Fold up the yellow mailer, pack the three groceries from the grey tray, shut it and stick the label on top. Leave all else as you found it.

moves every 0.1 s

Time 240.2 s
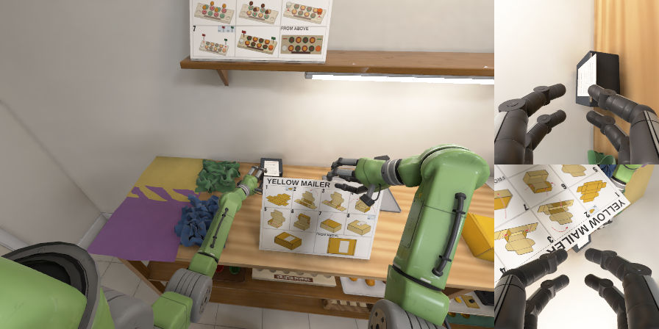C541 R572600354462571560423440522020t519482647i518518646m482518647r482482647e569601261 L520656411552522582498597475025t518521646i518479646m482479646r482521646e466635285

hold
hold
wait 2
L499499499
L499498499
hold
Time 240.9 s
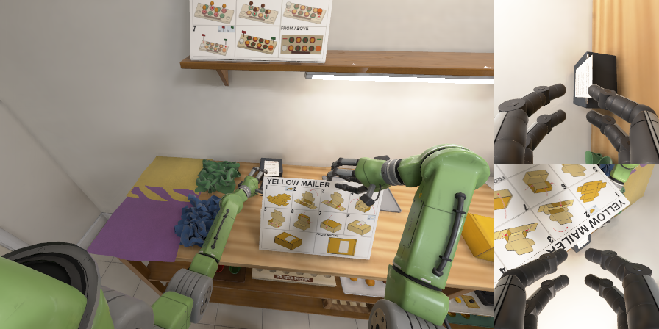C541 R572600354462571560423440522020t519482647i518518646m482518647r482482647e569601261 L520656411552522583498597476025t518521646i518479646m482479646r482521646e467635285

hold
hold
L507509504501497501500
L515518510501495502500
L518519512501496502500
L516515512500496501500
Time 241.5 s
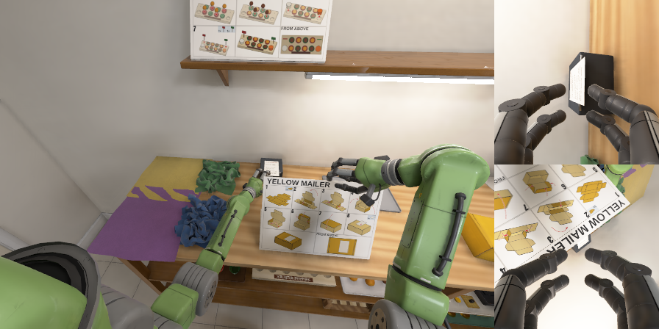C541 R572600354462571560423440522020t519482647i518518646m482518647r482482647e569601261 L525662415548522585498597477025t518521646i518479646m482479646r482521646e470634290

L512509511
L509503511
L507501512
L507500511
L504500507
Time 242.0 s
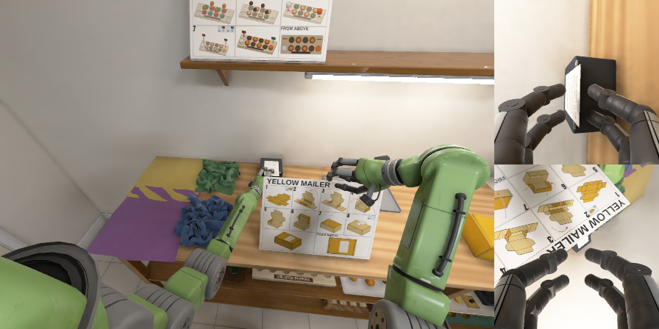C541 R571600354462571560423440522020t519482647i518518646m482518647r482482647e569601261 L530665422546522586498597476025t518521646i518479646m482479646r482521646e475632297

L501500501500500501500
hold
hold
hold
hold
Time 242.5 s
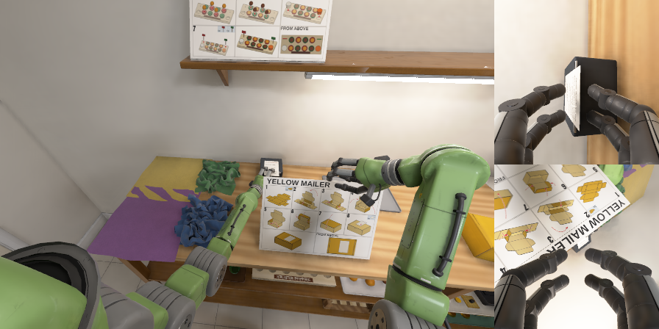C541 R571600354462571560423440522020t519482647i518518646m482518647r482482647e569601261 L530665422546522586497597476025t518521646i518479646m482479646r482521646e475632298

L500499501t500496500i500504500m500504500r500496500
L500500502
Lt500496500i500504500r500496500
L499499500t500496500i500505500m500504500r500496500
Lt500496500r500496500
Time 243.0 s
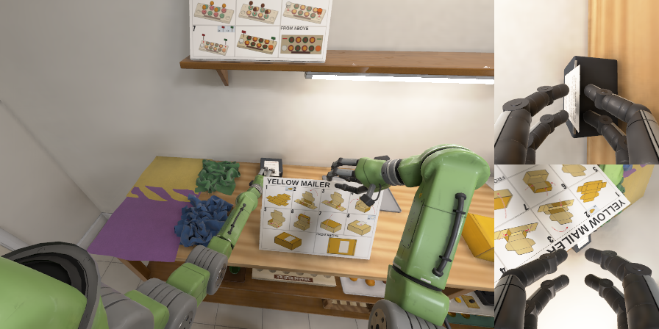C541 R571600354462571560423440522020t519482647i518518646m482518647r482482647e569601260 L530665423546522586497597476016t518516646i518484646m482483646r482516646e475632299

Lt500496500i500505500m500504500r500496500
Lt500496500i500505500m500504500r500496500
L500498499t500496500i500505500m500504500r500496500
L500493500t500496500i500505500m500504500r500496500
L500487501t500496500i500505500m500504500r500495500
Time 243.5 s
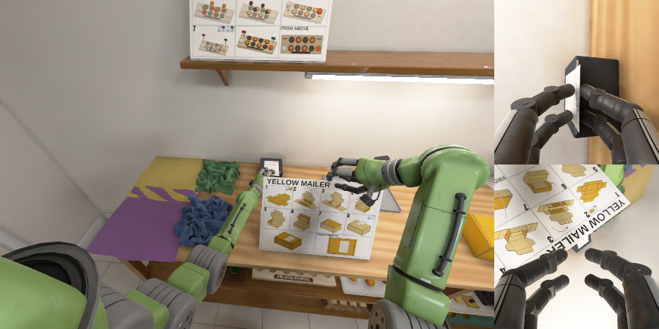C541 R571600354462571560423440522020t519482647i518518646m482518647r482482647e569601260 L530664423546522586497597476002t518509646i518491647m482489646r482511646e475631299

L500482503t500496500i500505500m500504500r500500501
L500477504t500496500i500504500m500504500r500498499
L500472507t500496500i500500499m500504501
L501469508t500498499i500503499m500501500r500489496
L501466508t500494497i500511495m500507496r500480493
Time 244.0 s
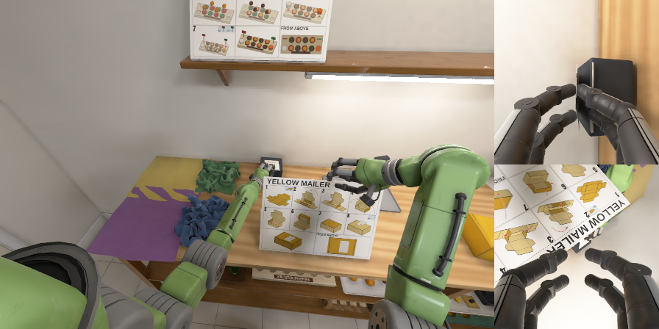C541 R571600354462571560423440522020t519482647i518518646m482518647r482482647e569601261 L530656425545524586497597475000t518506647i518492647m482494647r482526650e475625300

L500461507502501499500t500493496i500513494m500508495r500474491
L496452504502502499500i500514494m500508496r500469490
L492454497500504499500t500491496i500515493m500506497
L490450494500504499500t500490495i500516492m500509496r500489496
L489448492500504499500t500489495i500517492m500510495r500489496
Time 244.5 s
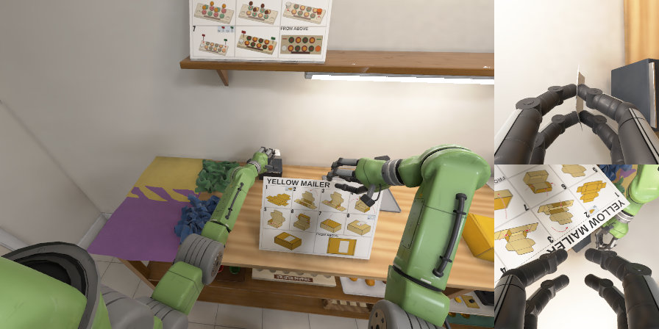C541 R571599354462571560423440522020t519482647i518518646m482518647r482482647e569601261 L528632427549521584498597477000t519506646i518494647m482498644r482510646e473618300

L490449487t500488494i500518491m500512494r500488495
L491449483i500519490m500512493r500486494
L490448480t500487493i500520489m500513493r500485493
L491451479t500486492i500521488m500514492r500484492
L495470486t500485492i500522488m500515492r500483492
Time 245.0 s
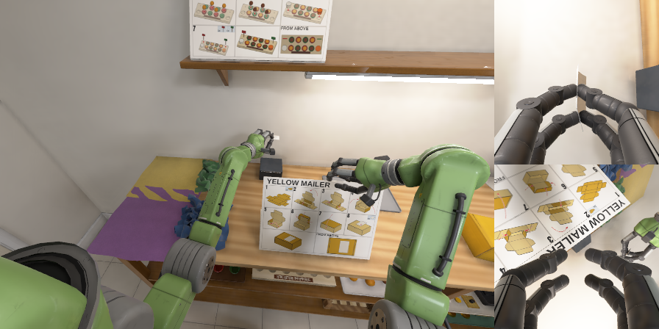C541 R571600354462571560423440522020t519482647i518518646m482518647r482482647e569601261 L523605418551521583498597477000t519506646i518495646m482498643r482510646e470612294

L498490495t500484492i500523487m500516491r500482492
Lt500486492i500521488m500515492r500484493
Lt500488494i500518491m500511494r500488495
hold
hold
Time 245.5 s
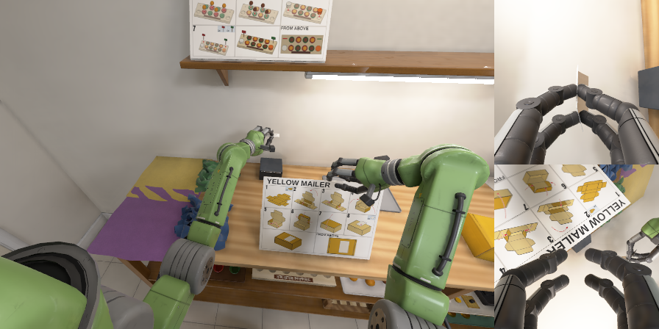C541 R571600354462571560423440522020t519482647i518518646m482518647r482482647e569601260 L523603417551522583498597476000t519506646i518495646m482498643r482510646e470611293

L500498497
L500499497
hold
hold
hold
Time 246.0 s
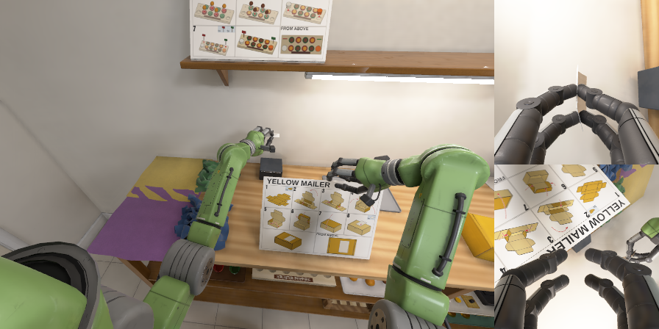C541 R572600354462571560423440522020t519482647i518518646m482518647r482482647e569601261 L523603417551521583498597476000t519506646i518495646m482498643r482510646e470611293

B500499500
B500496500
B501490500
Lm500512494r500489496 B502485500
B502480500
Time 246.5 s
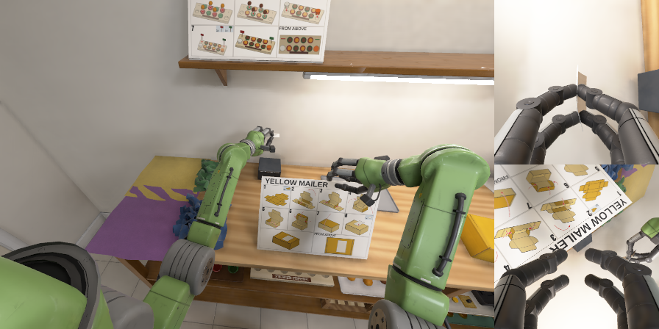C541 R572599354462571560423440522020t519482647i518518646m482518647r482482647e570601261 L523603417552521583498597476000t519506646i518495646m482498643r482510646e471611293

B502475500
B503470500
B504466500
B504462500
B504458500
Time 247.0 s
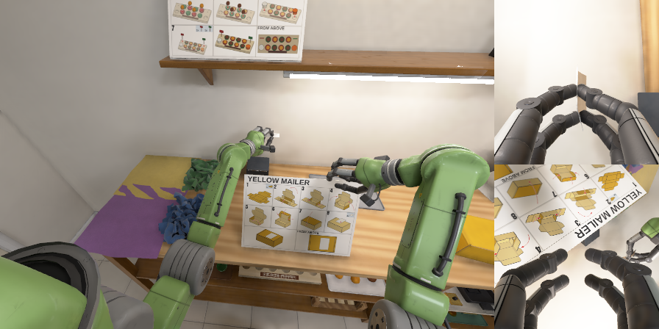C541 R572600354462571560423440522020t519482647i518518646m482518647r482482647e569601261 L523603417551521583498597476000t519506646i518495646m482499643r482510647e470611293

B505454500
B505450500
B505446500
B506443500
B506441500
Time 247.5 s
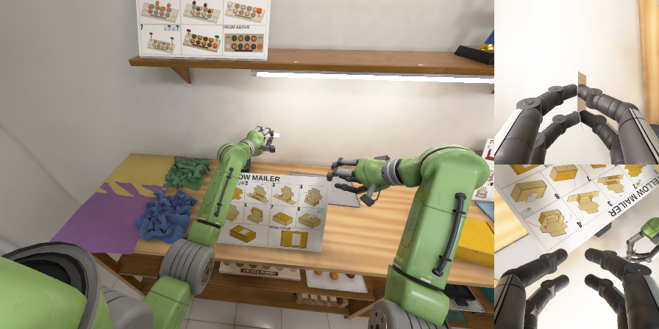C541 R572600354462571560423440522020t519482647i518518646m482518647r482482647e569601261 L523603417551521583498597476000t519506646i518495646m482499643r482510647e470611293

B506438500
B507436500
B507434499
B507433499
B507431500
